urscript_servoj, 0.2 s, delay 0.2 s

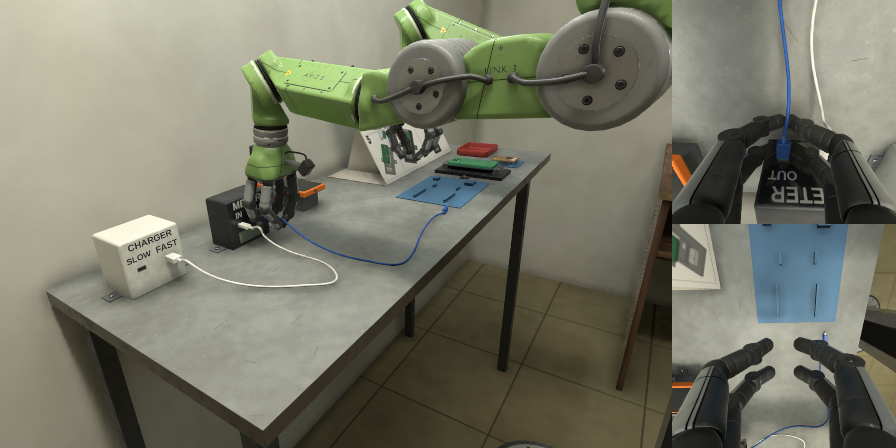R joints -5 -28 90 51 119 149 -56, 465 -166 121, 1 0 -100, -100 2 -1, 22, tips 18 -19 147, 18 19 146, -18 19 146, -18 -19 147. L joints -6 5 68 23 35 -108 -50, 605 142 47, 13 -2 -99, 2 100 -2, 0, tips 18 7 146, 18 -5 146, -18 -15 147, -18 14 146. Torso joints 742. Base. Camera 60 685 343, 55 -74 -38, -82 -57 -5
servoj([-0.0803, -0.4816, 1.5784, 0.8872, 2.0740, 2.6060, -0.9723]) # right
rq_move(211) # right
set_thumb([0.018, -0.019, 0.147]) # right
set_index([0.018, 0.019, 0.146]) # right
set_middle([-0.018, 0.019, 0.146]) # right
set_ring([-0.018, -0.019, 0.147]) # right
servoj([-0.1021, 0.0899, 1.1910, 0.4076, 0.6141, -1.8914, -0.8802]) # left
rq_move(255) # left
set_thumb([0.018, 0.007, 0.146]) # left
set_index([0.018, -0.005, 0.146]) # left
set_middle([-0.018, -0.015, 0.147]) # left
set_ring([-0.018, 0.014, 0.146]) # left
set_torso([0.742])
set_base([0.000, 0.000, 0.0000])

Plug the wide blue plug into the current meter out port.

rq_move(210) # right
set_ring([-0.018, -0.019, 0.146]) # right
servoj([-0.1014, 0.1352, 1.1540, 0.3917, 0.6029, -1.8748, -0.8894]) # left
rq_move(254) # left
set_thumb([0.018, 0.005, 0.145]) # left
set_index([0.018, -0.002, 0.144]) # left
set_middle([-0.018, -0.009, 0.145]) # left
set_ring([-0.018, 0.009, 0.145]) # left
set_base([0.000, 0.000, -0.0002])
